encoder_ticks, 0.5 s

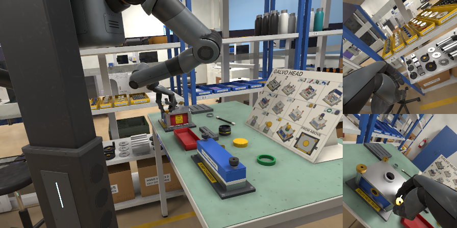R joints 20 48 -79 120 2 -101 133, 374 -172 110, -1 0 -100, 62 -79 0, 19, tips 17 29 124, 25 63 124, 6 65 124, -13 41 61. L joints -39 49 -24 121 -19 -59 96, 301 375 88, 0 -1 -100, -71 -70 1, 12, tips 16 -32 123, 25 -61 124, 6 -61 125, -13 -40 67. Torso joints 860. Base. Camera -589 -522 377, 91 31 -28, 30 -95 -8
2281,2599,1149,3411,2072,896,3561,19,17,29,124,25,63,124,6,65,124,-13,41,61,1600,2611,1779,3420,1833,1378,3144,12,16,-32,123,25,-61,124,6,-61,125,-13,-40,67,860,0,0,2048

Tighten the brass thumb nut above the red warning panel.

2332,2756,1040,3467,1949,1179,3358,26,17,25,124,25,66,124,6,68,124,-13,41,60,1600,2611,1779,3422,1834,1376,3143,12,16,-32,123,25,-61,124,6,-61,124,-13,-40,67,860,0,0,2048
